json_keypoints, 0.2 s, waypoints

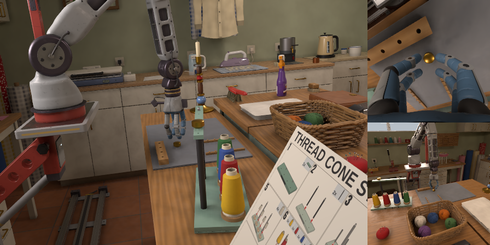R 602 115 62, 0 0 -100, 39 92 0, 28, tips 19 -22 147, 18 22 147, -18 22 147, -18 -22 147. Base. Camera 500 -1141 458, 10 96 -27, 99 -13 -8
{"arm": {"points": [601.5, 115.1, 182.3, 592.6, 92.8, 62.3, 611.4, 136.7, 62.2], "thumb": [18.7, -21.7, 146.7], "index": [18.4, 22.0, 146.7], "middle": [-18.4, 22.2, 146.6], "ring": [-18.4, -22.3, 146.5]}, "base": [0.0, 0.0, 0.000]}

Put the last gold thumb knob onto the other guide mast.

{"arm": {"points": [599.6, 116.0, 150.7, 590.6, 93.4, 30.7, 609.6, 137.9, 30.7], "thumb": [18.7, -21.8, 146.7], "index": [18.4, 22.3, 146.6], "middle": [-18.4, 22.4, 146.7], "ring": [-18.4, -22.2, 146.6]}, "base": [0.1, 0.1, 0.000]}
